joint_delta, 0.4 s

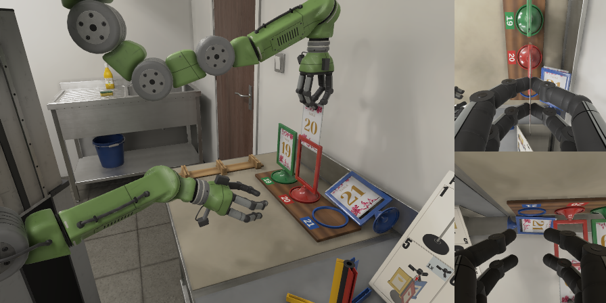R joints -52 -20 29 86 135 42 117, 474 164 120, 79 46 -41, -50 86 0, 33, tips 18 -24 146, 18 25 147, -18 24 147, -18 -24 146. L joints 22 42 54 20 66 -155 -106, 611 411 329, 1 0 -100, 86 50 1, 0, tips 19 5 145, 18 -5 145, -18 -5 146, -18 6 146. Torso joints 817. Base. Camera 540 -463 541, -20 90 -40, 98 21 -2

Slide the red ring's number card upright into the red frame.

R500495511494500499501499t500500499i500500500m500500500r500501500 L496447472537411602418500t500479487i500531479m500532478r500469479 B500500500
